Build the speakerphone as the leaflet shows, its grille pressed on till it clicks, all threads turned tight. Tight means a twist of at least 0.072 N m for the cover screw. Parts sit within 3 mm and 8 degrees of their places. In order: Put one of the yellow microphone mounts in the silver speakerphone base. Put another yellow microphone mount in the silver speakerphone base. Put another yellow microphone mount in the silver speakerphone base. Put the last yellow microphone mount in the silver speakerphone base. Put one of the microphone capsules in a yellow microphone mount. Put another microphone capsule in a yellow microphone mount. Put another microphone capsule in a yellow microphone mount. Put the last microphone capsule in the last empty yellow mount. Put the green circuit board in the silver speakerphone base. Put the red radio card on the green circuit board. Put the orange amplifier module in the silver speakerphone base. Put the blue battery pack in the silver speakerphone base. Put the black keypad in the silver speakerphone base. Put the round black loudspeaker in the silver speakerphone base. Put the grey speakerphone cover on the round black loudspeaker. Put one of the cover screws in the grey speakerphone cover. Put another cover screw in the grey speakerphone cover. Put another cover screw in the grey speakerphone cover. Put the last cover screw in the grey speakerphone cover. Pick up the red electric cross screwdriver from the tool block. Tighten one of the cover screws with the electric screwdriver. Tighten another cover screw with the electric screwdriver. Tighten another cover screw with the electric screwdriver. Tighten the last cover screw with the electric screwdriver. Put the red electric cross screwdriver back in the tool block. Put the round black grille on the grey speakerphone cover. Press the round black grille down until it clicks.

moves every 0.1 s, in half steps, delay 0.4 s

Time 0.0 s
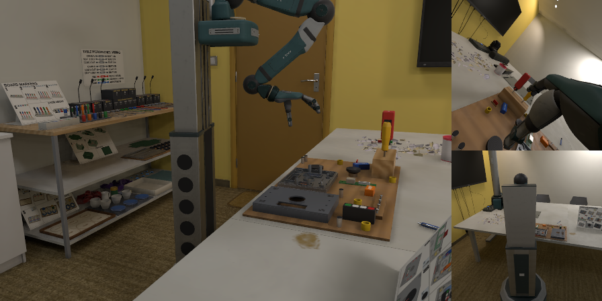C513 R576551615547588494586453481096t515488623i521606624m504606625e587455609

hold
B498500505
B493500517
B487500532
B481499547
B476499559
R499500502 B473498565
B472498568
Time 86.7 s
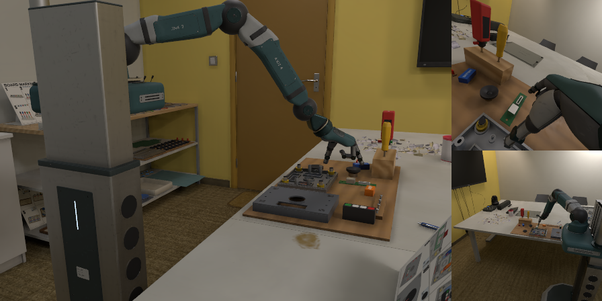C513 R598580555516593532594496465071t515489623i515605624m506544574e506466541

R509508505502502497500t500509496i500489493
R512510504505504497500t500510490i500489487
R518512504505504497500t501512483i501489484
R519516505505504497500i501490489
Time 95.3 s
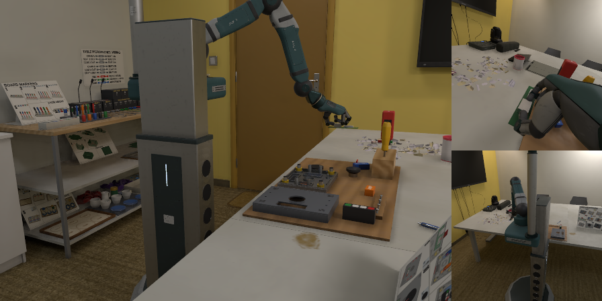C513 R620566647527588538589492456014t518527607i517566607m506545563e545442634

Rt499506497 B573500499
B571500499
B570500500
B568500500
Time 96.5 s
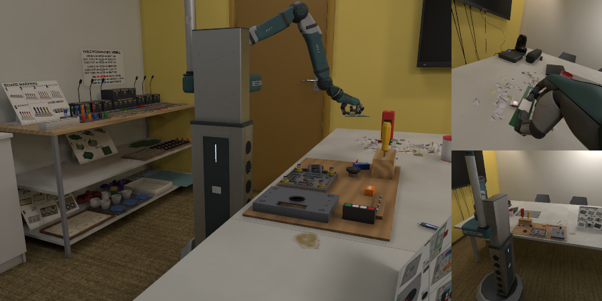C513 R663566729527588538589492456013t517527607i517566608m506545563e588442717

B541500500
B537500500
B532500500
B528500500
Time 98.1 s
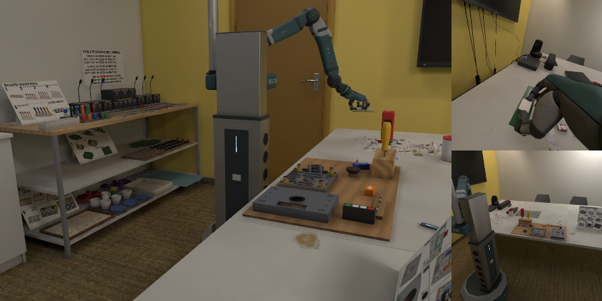C513 R687565772527588538589492455013t517527607i517566608m506545563e611442760

B504500454
B504500449
B504500444
B505500439
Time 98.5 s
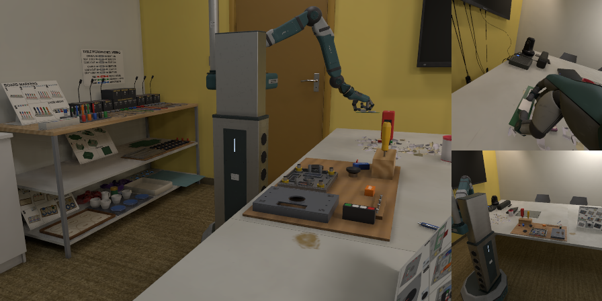C513 R689566760530588536585492448013t517527607i517566608m506545563e612442755

R501500498 B506499434
B506499430
B505499428
R498500499 B506499425
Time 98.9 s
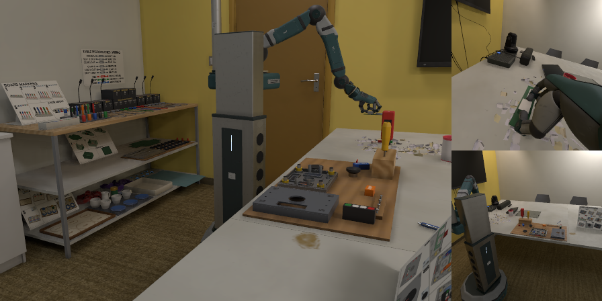C513 R690565737535588531576492435013t517527607i517566608m506545563e614442743

B506499422
B506499419
B506499418
B507499418
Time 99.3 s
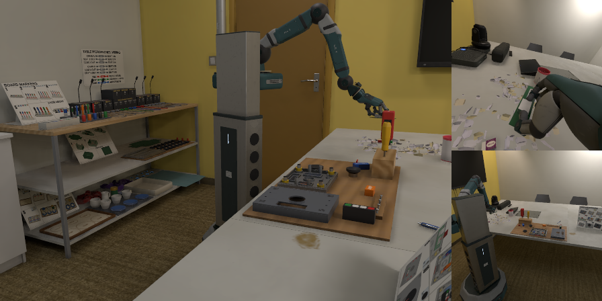C513 R687565705541589522561492421013t517527607i517566608m506545563e613442728

B507499418
B506499417
B506499418
B506499420
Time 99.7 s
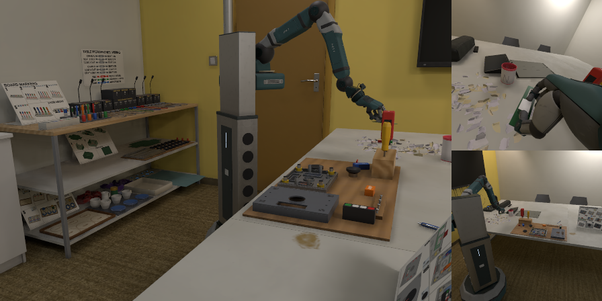C513 R674566670545589512539492408013t517527607i517566608m506545563e608442710

B506499422
B506499423
B506499426
B505499430
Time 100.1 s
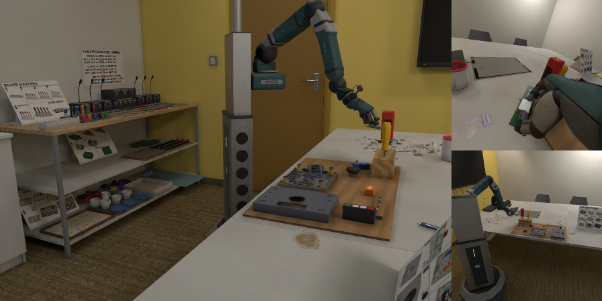C513 R652565638547589500515492401013t517527607i517566608m506545563e599442694

B505499435
B505499438
B504499443
B503499448
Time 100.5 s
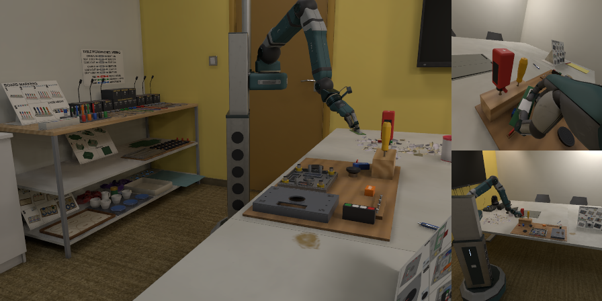C513 R626566615545589489491492401013t517527607i517566608m506545563e587442681

B503499453
B503499459
R502500501 B503499465
B502499471
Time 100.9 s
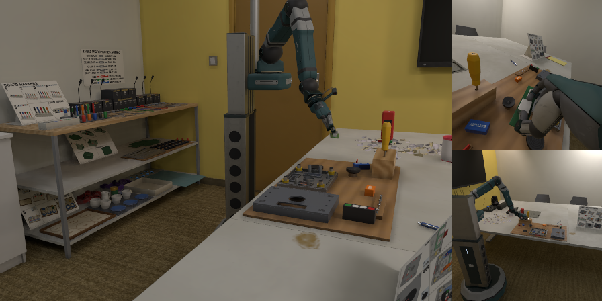C513 R600566601542589481472492404013t517527607i517566608m506545563e575442674

B501499478
R500498500 B501499485
R502498501 B501499491
R503500500
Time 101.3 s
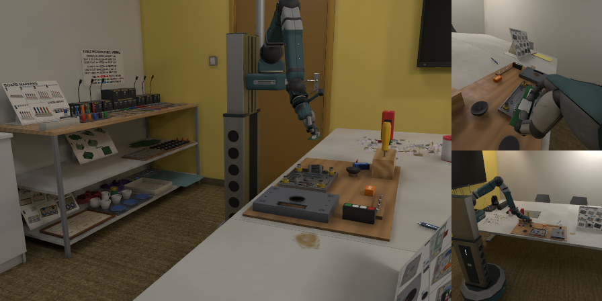C513 R582566595539588475460492409013t517527607i517566608m506545563e567442670

R500500500
hold
hold
hold
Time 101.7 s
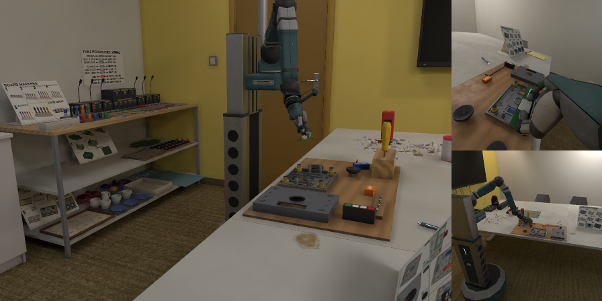C513 R575565593538588473455492411013t517527607i517566608m506545563e563442669

R506510487 B500500500
R509520469
R517534447501498498500
R522546431
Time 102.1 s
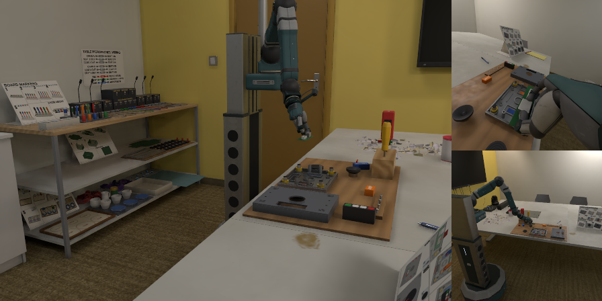C513 R575565593538588473455492411013t517527607i517566608m506545563e563442669

R525554420500498497500
R526556416
R522554423
R519550434498498499500
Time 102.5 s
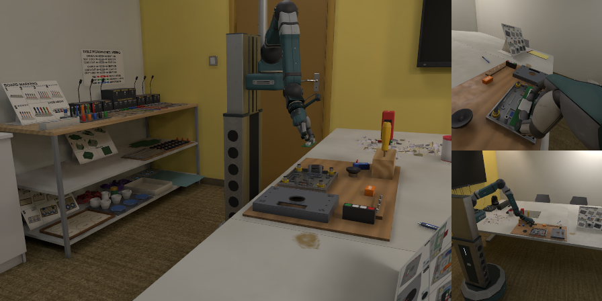C513 R578571584539588474456493410013t517527607i517566608m506545563e564448665

R514544450
R510538465498500499500
R503530480
R499522492
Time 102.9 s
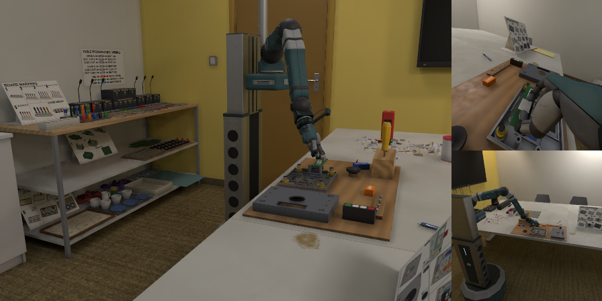C513 R584584567541588475457494410013t517527607i517566608m506545563e567467659

R498512499
hold
hold
hold
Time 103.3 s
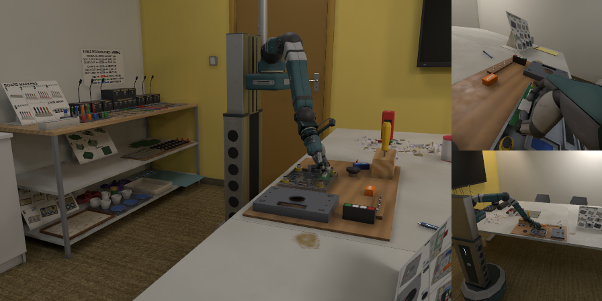C513 R586591560541588475458494410013t517527607i517566608m506545563e568480657

R497500500500502497500
R494502501501504496500
R497504500
R498504499
R500506500
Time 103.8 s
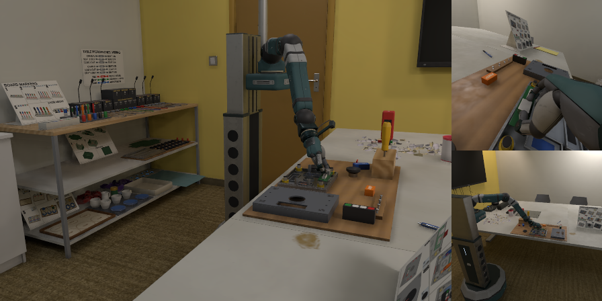C513 R586592560541587475457494410013t517527607i517566608m506545563e568482657

R499508502
R500510500
R500510500
R500508500
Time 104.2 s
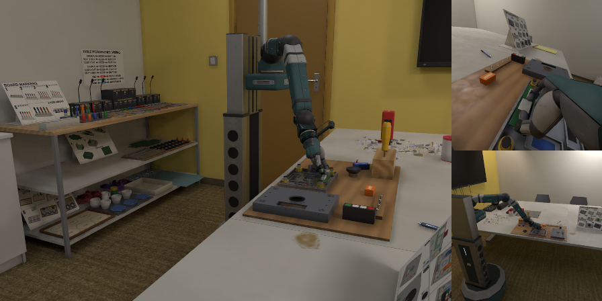C513 R585593560542587474456495410013t517527607i517566608m506545563e568483657

R500506500
R500504500
Rt501505498
hold
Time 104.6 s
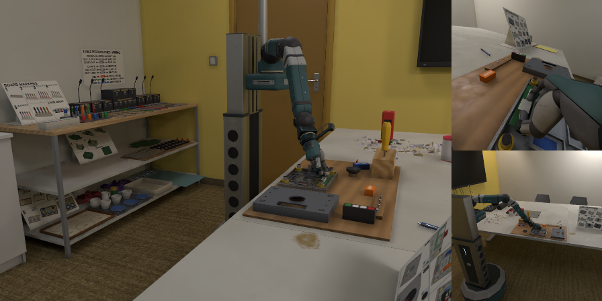C513 R585595560542587474456495410013t517527607i517566608m506545563e568485657

hold
Rt500503499i501496498
Rt499500500i500499500
Rt500498500i500502500
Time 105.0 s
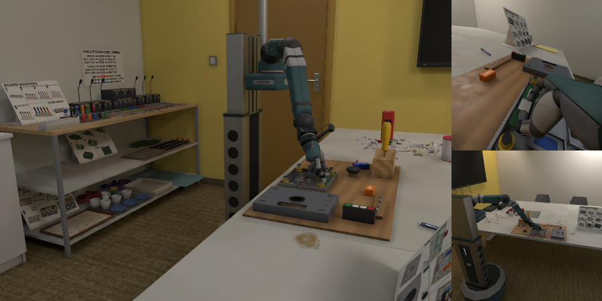C513 R585596560542587474456495410013t517527607i517566608m506545563e568486657

Rt500497500i500503500
Rt500497500
hold
R497494500
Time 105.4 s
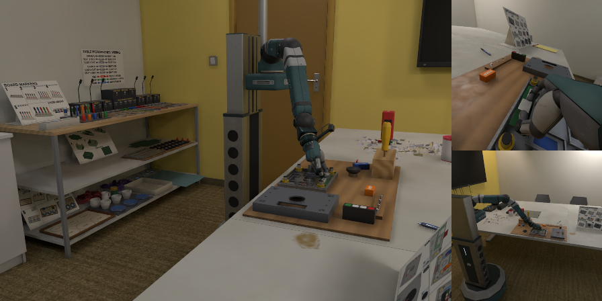C513 R586596560542587474456495410014t517527607i517566608m506545563e568486657

R497480500t500498501
R494466508500502500500t500499500m500499503
R485456522t500501500m500499507
R476454540500504500500m500498507
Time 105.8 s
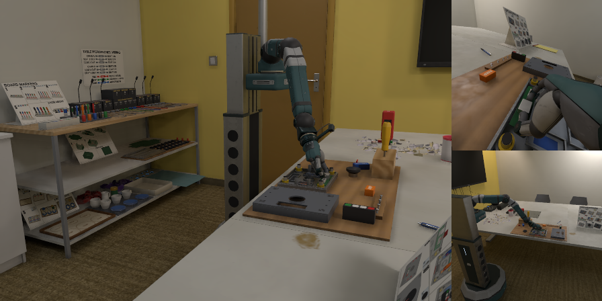C513 R586596560542587474456495410017t517525606i517569608m506545563e568486657

R467452558500504500500m500499507
R461452571500506500500m500500505
R460454576501506498500
R462460570503506500500
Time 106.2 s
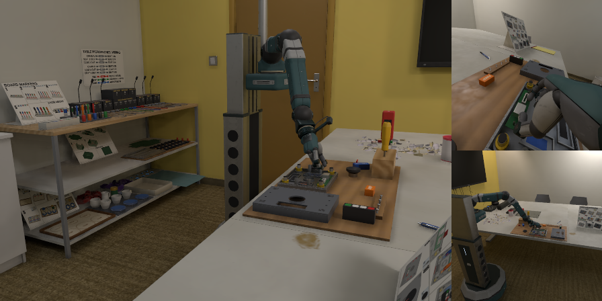C513 R583588564542587474455495411017t517524607i517569608m506544567e567477657

R466464562502506501500m500500501
R471470553
R476476543502504501500
R484482530501504498500
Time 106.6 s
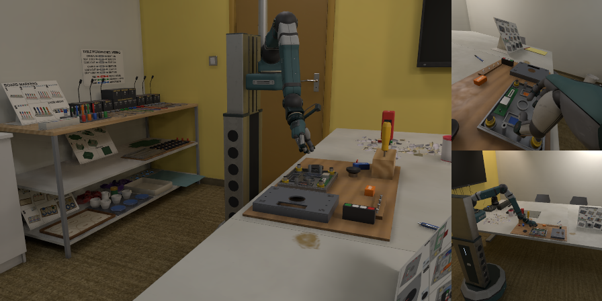C513 R574578579541587472450495413016t517525607i517569608m506543573e563459660

R488488521
R493494512
hold
R500500500500500500500
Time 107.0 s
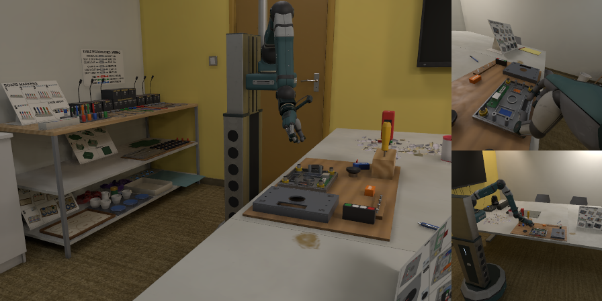C513 R568572590540587470447495415016t517525607i517569608m506543574e560449665

hold
hold
B500500502
B499500506
B499500514
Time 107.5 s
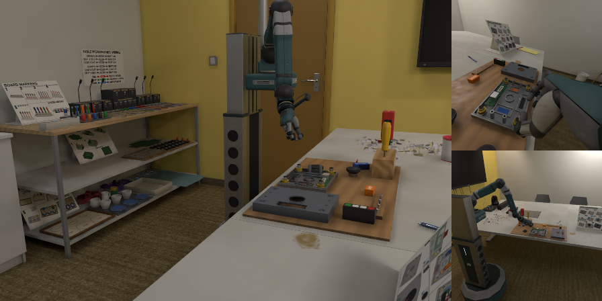C513 R567570592540587470447495416016t517525607i517569608m506543574e559446666

B498500521
R502500501 B497500529
B496500535
B496500541
R502500501 B496500547
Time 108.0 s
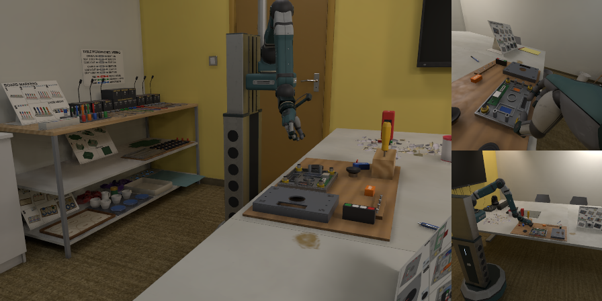C513 R570570592540587471448495415016t517525607i517569608m506543574e560446666

B495500554
B494500559
B494500563
B494500568
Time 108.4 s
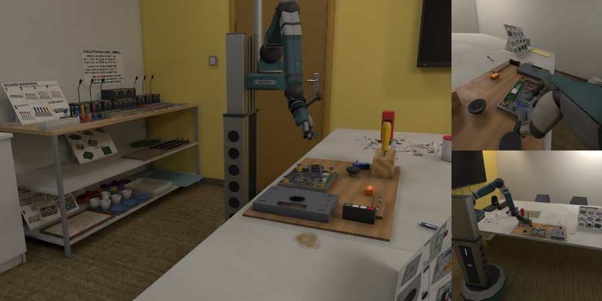C513 R585570597543587475458495410016t517525607i517569608m506543574e568446669

R503500500 B493499572
B493499575
B492499578
B492499580
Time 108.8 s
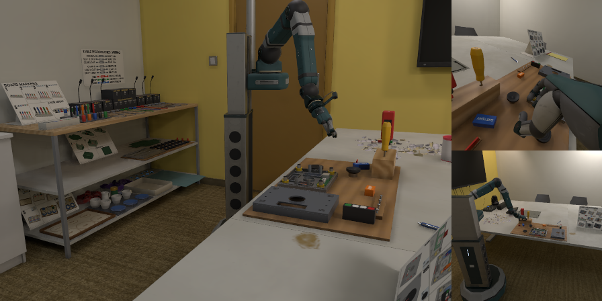C513 R609570607547587483474495403016t517525607i517569608m506543574e579446675

B492499581
B492499582
B492499582
B493499582
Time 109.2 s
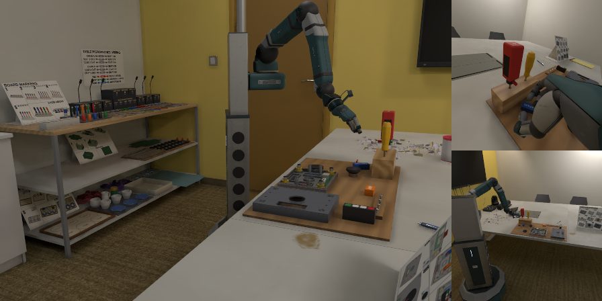C513 R637570626550587495497495400016t517525607i517569608m506543574e592446686

B493499580
B492499579
B492499577
B493499574
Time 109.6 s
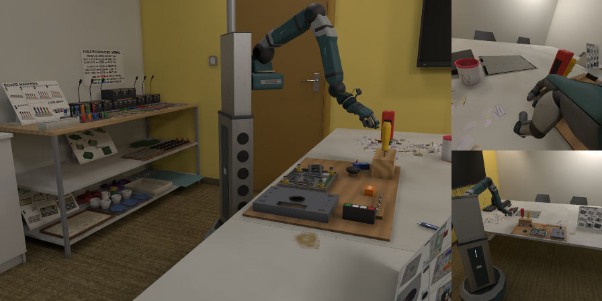C513 R661570654549587507523495403016t517525607i517569608m506543574e603446701

B494499570
B494499566
B494499561
B495499556
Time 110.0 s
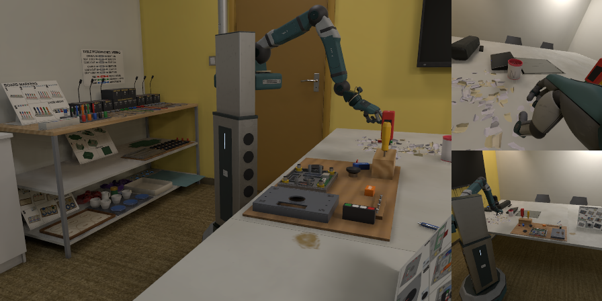C513 R678570686546587519546495411016t517525607i517569608m506543574e610446717

R500500500 B496499551
R500500500 B496499545
B496499538
B497499532
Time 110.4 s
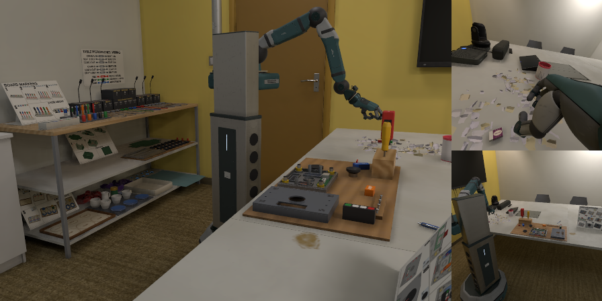C513 R685570716541587528563495422016t517525607i517569608m506543574e612446732

B498499525
R500500500 B499499518
B499499511
R501500498
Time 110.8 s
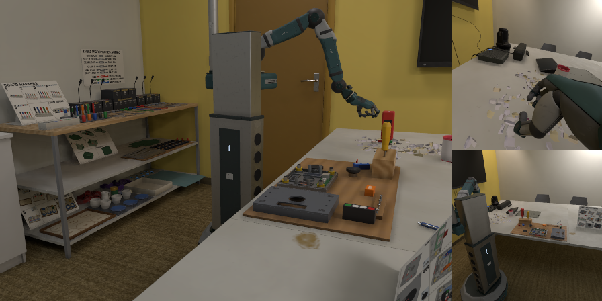C513 R686570736537587533573495432016t517525607i517569608m506543574e612446742

B496499501
R500500500 B489499500
B480499498
B473500494
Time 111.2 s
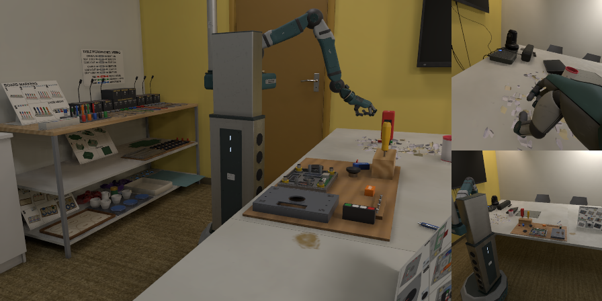C513 R686570745535587535577495436016t517525607i517569608m506543574e611446746

B466500491
B459500492
B453500493
B448501492
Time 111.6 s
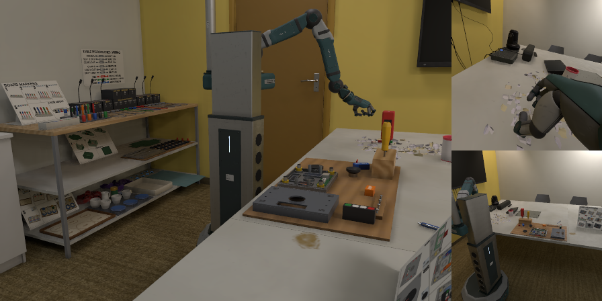C513 R683571743534587536578495437016t517525607i517569608m506543574e609446744

B443501492
B438501494
B435501496
B433501496
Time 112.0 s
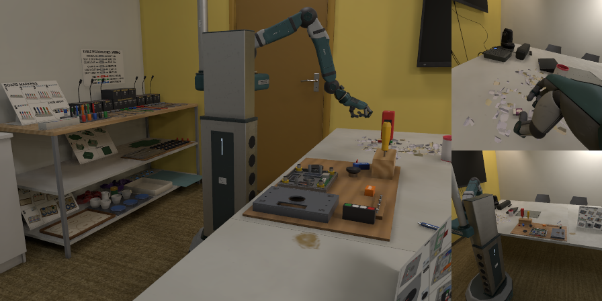C513 R673570728534587536578495437016t517525607i517569608m506543574e599446729

B431502496
B429502497
B429501500
B431501501
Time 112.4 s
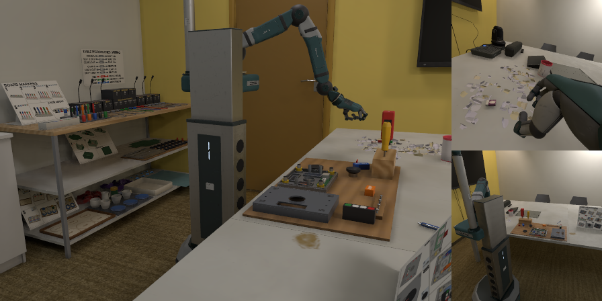C513 R658570705535587536577495437016t517525607i517569608m506543574e584446706

B433501500
B435501501
B438501501
B443501501
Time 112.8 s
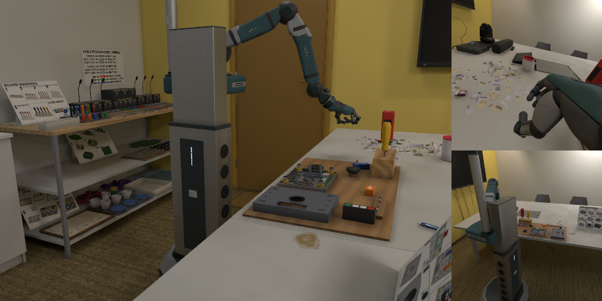C513 R640570678535587535577495436016t517525607i517569608m506543574e566446680

B448501502
B454501502
B459501502
B466501502
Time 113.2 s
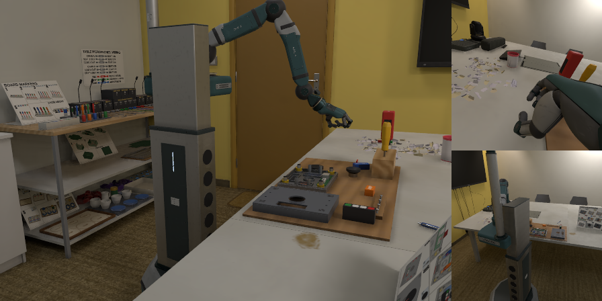C513 R624570654535587535576495436016t517525607i517569608m506543574e549446656

B473501502
B481501502
B489501502
B496501501
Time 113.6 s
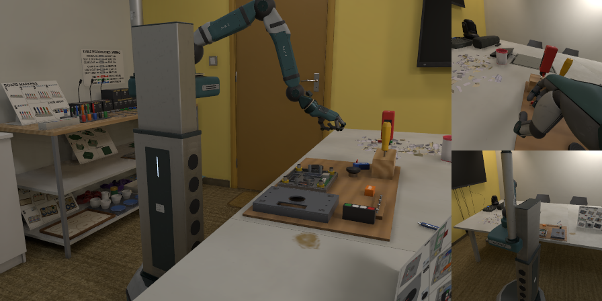C513 R611570637535587535576495436016t517525607i517569608m506543574e537446639

hold
hold
hold
hold
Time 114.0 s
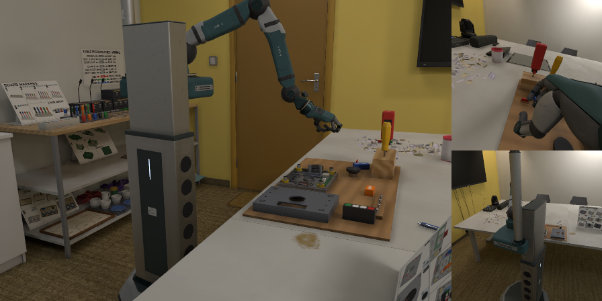C513 R606570630535587535577495436016t517525607i517569608m506543574e532446632

hold
hold
B500500500
Rt500499501i499502502m500500501
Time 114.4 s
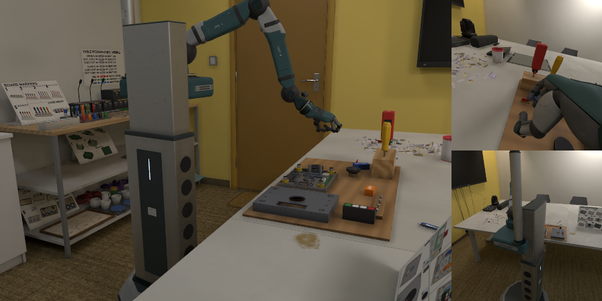C513 R606570630535587535577495436016t517525607i517569608m506543574e532446632

Rt501493510i499510512m499502514
Rt502480517i501524517m499512534
Rt502471515i505531513m499542547
Rt499471507i505523505m501555536
